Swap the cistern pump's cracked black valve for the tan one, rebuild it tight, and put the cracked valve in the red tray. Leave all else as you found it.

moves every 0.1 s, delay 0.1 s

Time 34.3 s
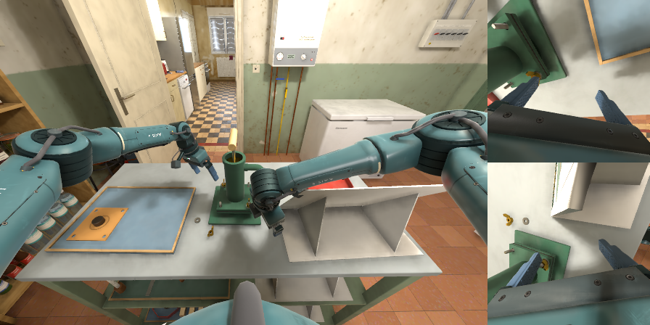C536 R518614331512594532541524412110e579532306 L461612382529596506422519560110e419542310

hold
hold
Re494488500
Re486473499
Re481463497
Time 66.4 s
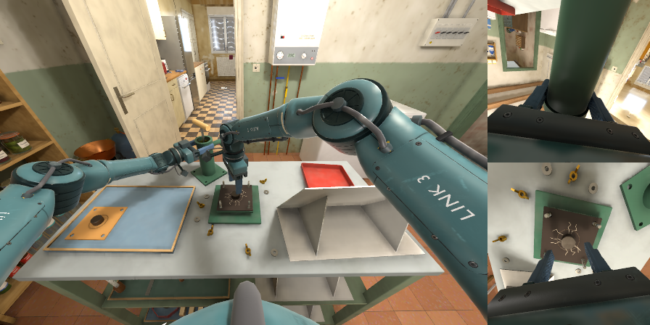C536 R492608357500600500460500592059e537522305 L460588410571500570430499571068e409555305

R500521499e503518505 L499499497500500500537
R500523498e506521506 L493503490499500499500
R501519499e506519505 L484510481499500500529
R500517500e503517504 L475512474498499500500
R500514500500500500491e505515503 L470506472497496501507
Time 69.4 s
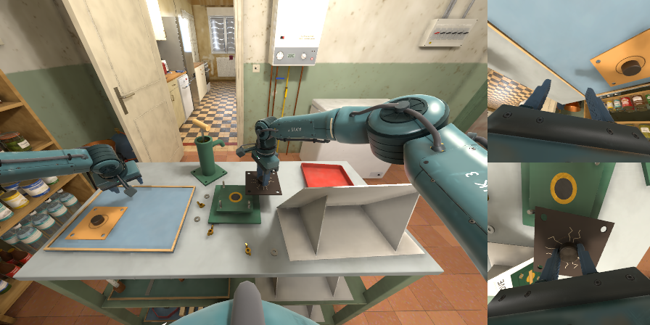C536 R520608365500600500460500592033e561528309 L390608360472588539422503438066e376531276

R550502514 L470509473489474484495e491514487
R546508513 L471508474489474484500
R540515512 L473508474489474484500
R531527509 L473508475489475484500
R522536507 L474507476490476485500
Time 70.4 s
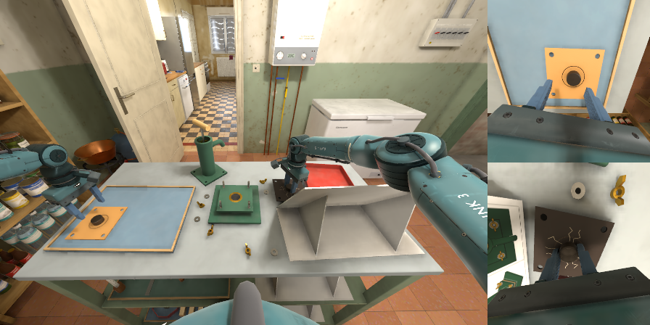C536 R548628373500600500460500592033e573543308 L369615340500600500479500402061e371539268

R500499500500501500500
hold
hold
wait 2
Re495495501 Le500500499
Re492491501 Le500499500
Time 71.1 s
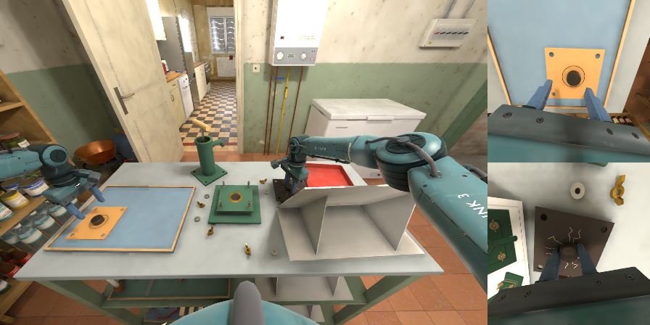C536 R548627373500600500461500592033e573543309 L369615340500600500479500402061e371539268

hold
hold
R500499500
hold
hold
hold
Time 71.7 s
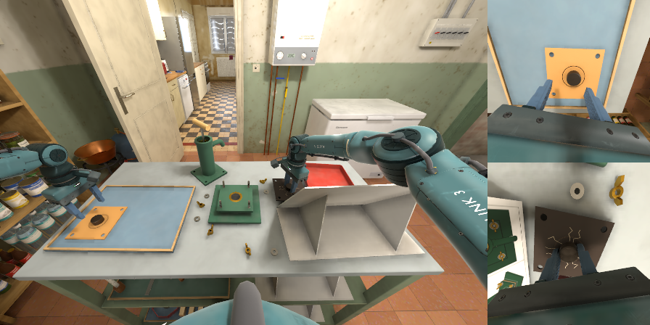C536 R548627373500600500461500592033e571541309 L369614340500600500479500402061e371539268

R500504500 L501510496500499500500
R501508500 L502520492500498500500
R500508500 L501523492500498500500
R500505500500500500515 L501520495
L501517498500499500500
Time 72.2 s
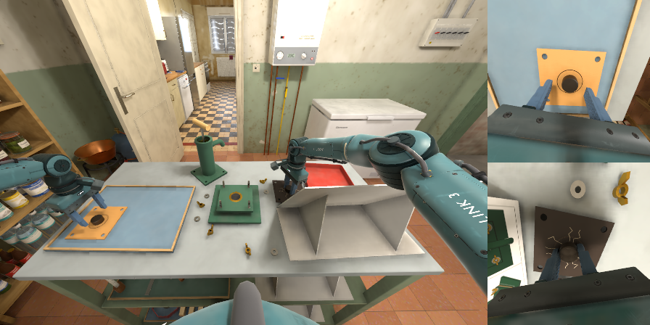C536 R548630373500600500461500592033e570543309 L370622338500600500481500402061e371541267

R500499500500500500522 L500515500500499500488
R499487499500500501500e509496498 L500509500500500500500e500502503
R496475498499501503524e515492497 L500503500500500500465e500499502
R486472494496503510500e515495497
R476477491493505517533e511498497 L500498500e500499501
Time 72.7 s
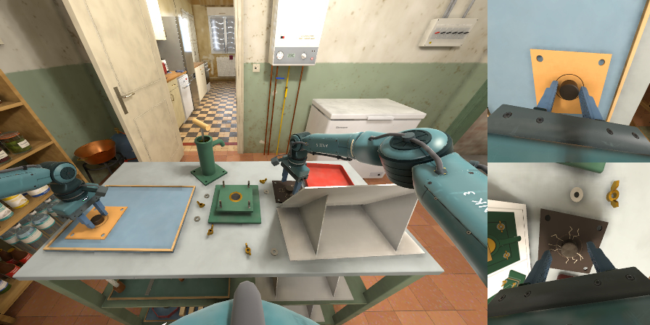C536 R547623373496600499462500592072e573542308 L370627338500600500482500402037e371543269

R469483488491506522500 L503488501500502500500
R464483488491507526524 L509476502500505500500
R463482487491508528500 L525471505501513500500
R466483488492507526500 L542473508500521500500
R479490493496504516500 L555476511500527500500
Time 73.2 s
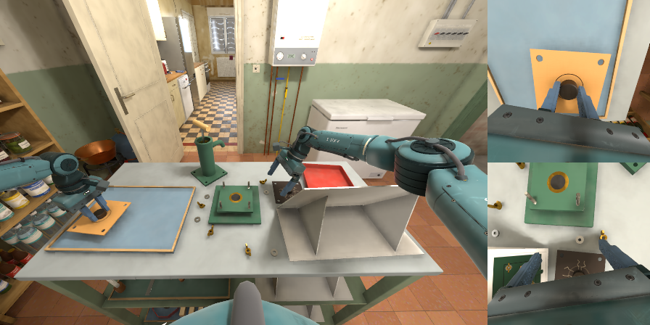C536 R529613367453587487474500597110e580544307 L377619339500600500469500405032e371541268

R492496498 L562478512500530500500e511488520
L564483512500527499500e515489526
L565486512500524499500e518490528
L566490512500522499500e523493533
L566492512500520500500e527493534
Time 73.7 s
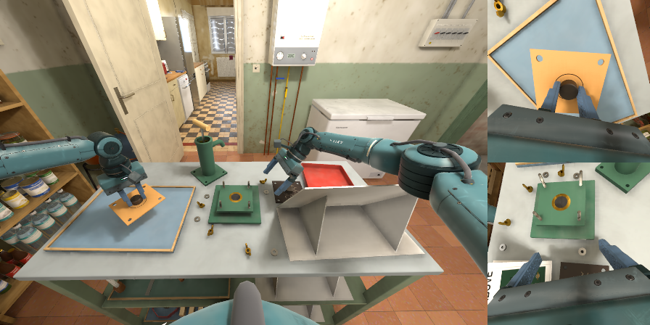C536 R525611366445582487476500597110e583546306 L411609345500600500427500431032e377535279

L566494512500518500500e531495535
L566493513500518499500e535494534
L567493513500519499500
L566494513500520500500
L566496512500522500500
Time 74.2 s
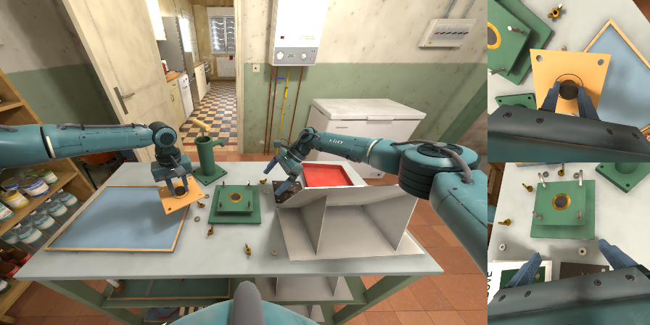C536 R525611366445582487476500597110e583546306 L447605352500600500408500462032e395532297

L566498512500524499500e549503526
L566499512501526499500e553503523
L564500512501526499500e555505519
L554501510500523499500e549506513
L540503508500517499500
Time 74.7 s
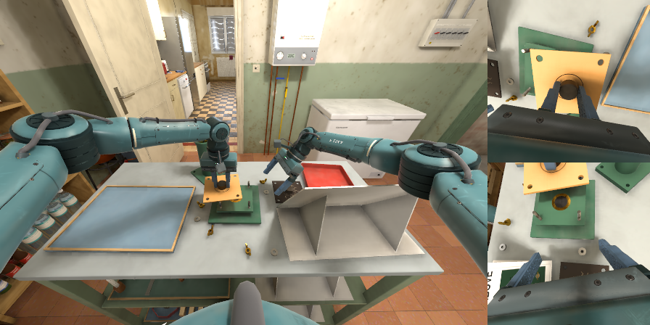C536 R525611366445582487476500597110e582546306 L482605358500600499400500507032e423534311

L522505505501510500500
L507506502
R500500499 L500505500
hold
hold
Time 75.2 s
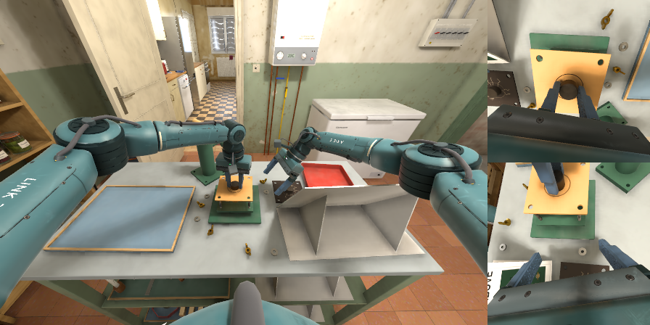C536 R525611365445582487476500597110e583546306 L491607360500600500402500520032e435537313

R500500500
hold
L500500501
L501502501500499500500
L502503500
L501503500500499500500
L500505500
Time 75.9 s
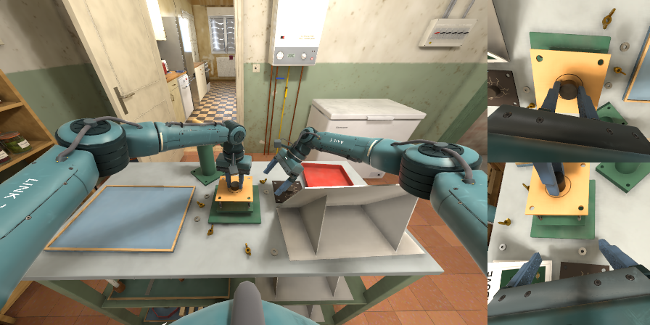C536 R525611365445582487476500597110e583546305 L491608360500600500402500519032e435538313

L500506500
L500504501
L500502502
L499502501500500499500
L498502499
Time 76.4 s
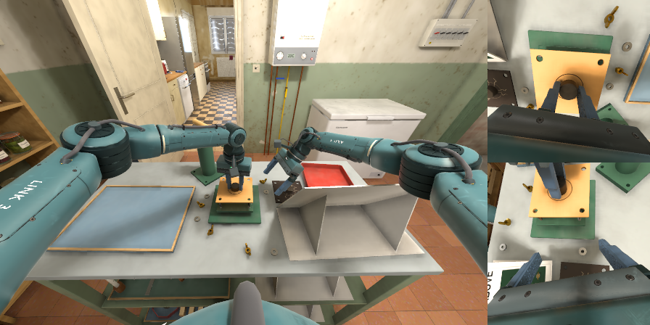C536 R525611365445582487476500597110e583546306 L491610361499600500402499518032e436539313

L499503497
L500503497
L502503497
L503503498
L502503500
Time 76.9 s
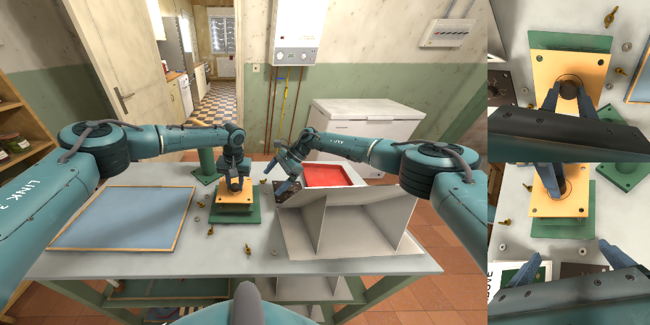C536 R525611365445582487476500597110e583546306 L491610360500600501402500518032e435539313

L501504502
L500505501
L499506500
hold
hold
L499500500
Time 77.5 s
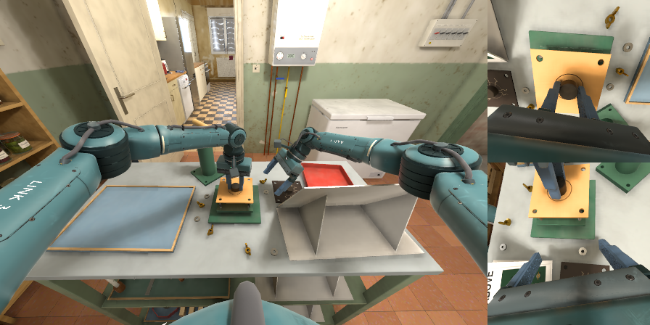C536 R525611366445582487476500597110e583546306 L491610360500600500402500518032e435539313

L499494500
L500489500
L500487500
L500495500
L500503500
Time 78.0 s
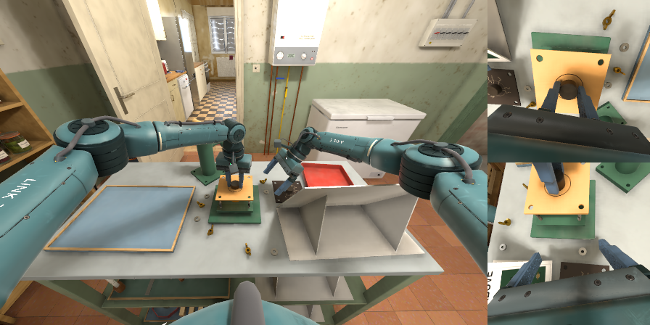C536 R525611365445582487476500597110e583546306 L491606360500600500402500518032e434538313

L500505500
hold
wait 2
L500500500
L499501499
L499501498
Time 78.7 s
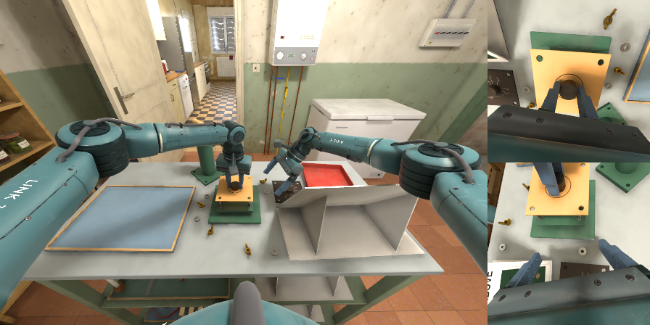C536 R525611365445582487476500597110e583546305 L491608360500600500402500518032e434538313

L499501498
L499504499500501500500
L500506500
L500504501
L500501502
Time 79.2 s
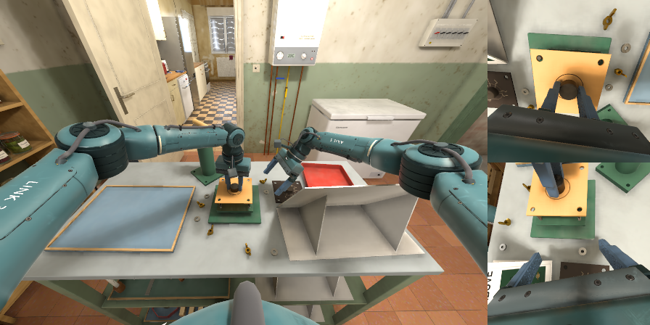C536 R525611365445582487476500597110e583546306 L491610359500600500402500519032e434539313

L499501501e502497501
L498501500
L498501499
L499501497
L501501498
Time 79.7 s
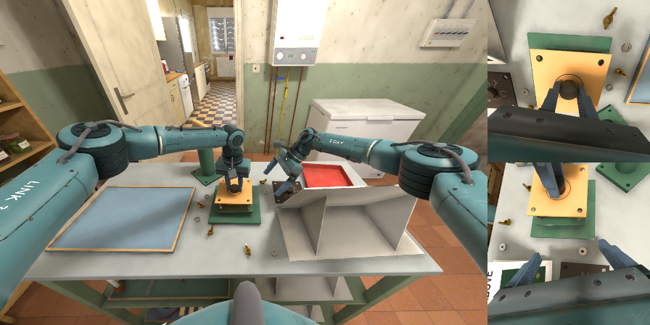C536 R525612365445582487476500597110e583546306 L490611360500600500402500519032e434539313

L503501500
L503501501
L501501503
L499501501
L498501500
